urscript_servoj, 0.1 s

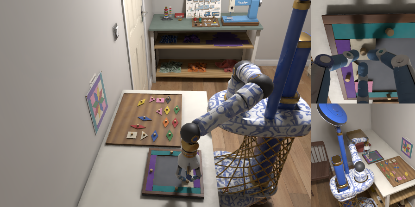R joints -92 68 -61 77 60 69 58, 343 487 852, 1 0 -100, 85 -52 1, 17, tips 0 -16 146, 14 9 146, -14 8 146. Torso joints 530. Base. Camera 377 1150 1717, 10 -80 -59, -99 -9 -5
servoj([-1.6106, 1.1899, -1.0707, 1.3374, 1.0477, 1.2107, 1.0136])
rq_move(224)
set_thumb([0.000, -0.016, 0.146])
set_index([0.014, 0.009, 0.146])
set_middle([-0.014, 0.008, 0.146])
set_torso([0.530])
set_base([0.000, 0.000, 0.0000])

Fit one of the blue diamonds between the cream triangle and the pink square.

servoj([-1.6018, 1.1592, -1.0931, 1.4032, 1.0476, 1.2086, 0.9165])
rq_move(222)
set_thumb([0.000, -0.017, 0.146])
set_index([0.015, 0.009, 0.146])
set_torso([0.531])
set_base([0.000, 0.000, 0.0002])
